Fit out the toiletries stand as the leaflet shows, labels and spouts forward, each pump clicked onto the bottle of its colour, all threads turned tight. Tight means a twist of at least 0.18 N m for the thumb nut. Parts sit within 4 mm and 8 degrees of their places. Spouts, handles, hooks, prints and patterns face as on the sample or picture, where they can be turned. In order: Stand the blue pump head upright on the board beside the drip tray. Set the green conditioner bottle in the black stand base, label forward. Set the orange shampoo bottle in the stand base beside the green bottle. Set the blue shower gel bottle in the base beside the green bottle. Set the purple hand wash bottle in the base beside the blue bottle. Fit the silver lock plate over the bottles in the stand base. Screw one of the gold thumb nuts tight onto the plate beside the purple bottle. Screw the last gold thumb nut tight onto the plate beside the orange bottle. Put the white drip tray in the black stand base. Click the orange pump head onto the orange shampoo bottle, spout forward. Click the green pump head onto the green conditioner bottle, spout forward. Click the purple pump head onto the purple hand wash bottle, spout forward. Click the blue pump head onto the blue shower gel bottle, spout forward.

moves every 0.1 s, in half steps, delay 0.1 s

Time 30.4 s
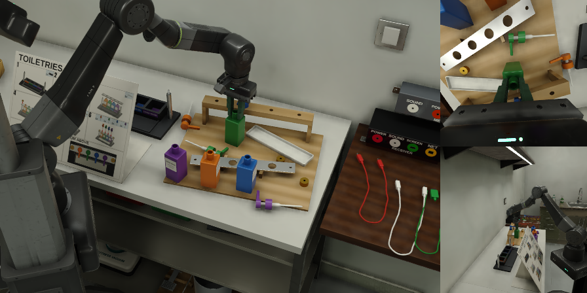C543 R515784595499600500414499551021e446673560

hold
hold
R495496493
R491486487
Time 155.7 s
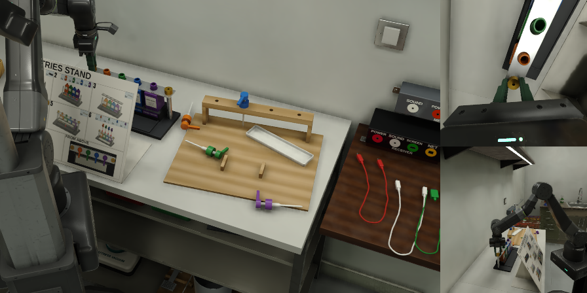C543 R398781651500600500482500402024e382664580

R498498497500610500500
R498498497500610500500
R499498498500606500500
R499498498499588498500
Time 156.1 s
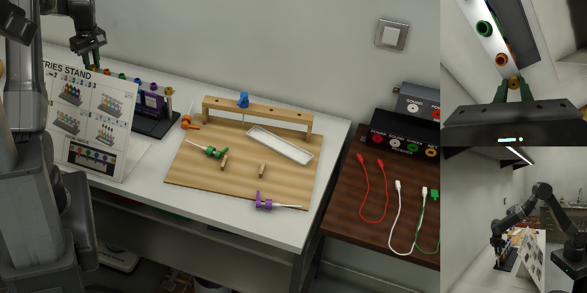C543 R398781651500600500416500446024e382664580

R499498498499566498500
R499498498500536500500
hold
hold
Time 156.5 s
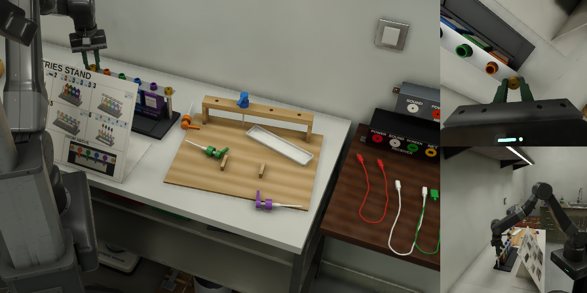C543 R398781651500600499403500474024e382664580

R499498498500500500513
hold
hold
hold
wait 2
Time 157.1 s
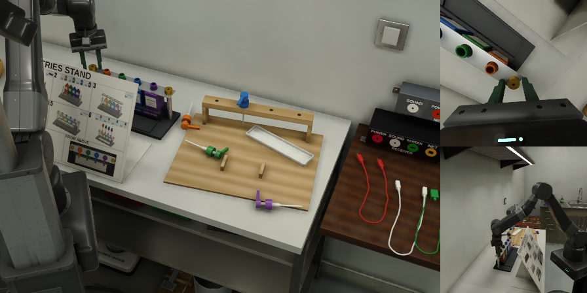C543 R397781651500600499403500474037e382664580

R499500496502496499500
R501500497502474499500
R499498498500446500500
R499498498498416501500
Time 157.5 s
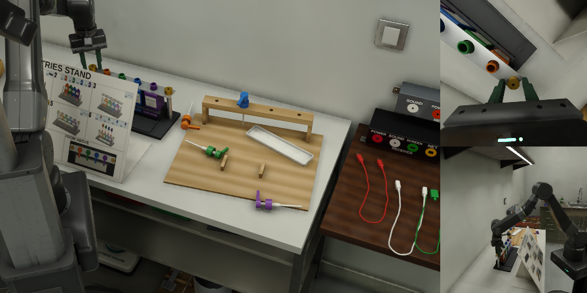C543 R397781651500600500411500455037e382664580

R501498497500394500500
R501498497500384500500
R501498497500382500500
R499498498500382500500
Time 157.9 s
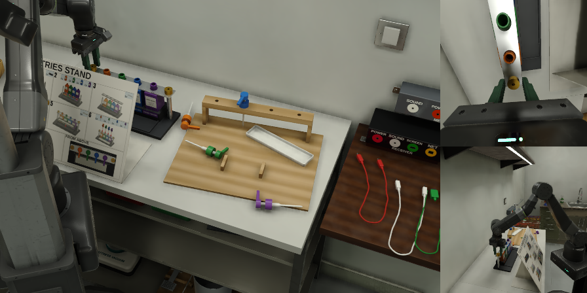C543 R398781651500600500473500404037e382664580

R499498498500384500500
R499498498500384500500
R501500497498382501500
R501500497498382501500
